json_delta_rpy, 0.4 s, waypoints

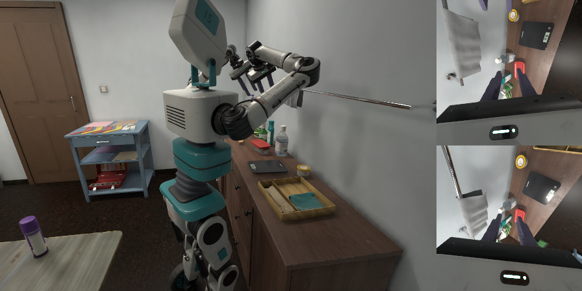R 485 20 460, 58 12 -81, -78 37 -50, 43. L 515 183 461, 49 -19 -85, -83 18 -52, 43. Base. Camera -385 -746 588, 54 77 -35, 82 -58 -2

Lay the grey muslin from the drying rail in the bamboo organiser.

{"right": {"position": {"x": 0.7, "y": 0.2, "z": -0.4}, "rotation": {"roll": 0.0, "pitch": 0.1, "yaw": 0.0}}, "left": {"position": {"x": 0.7, "y": 0.0, "z": -0.2}}, "base": {"forward": -0.1, "left": 0.0, "turn_left": -9.8}}
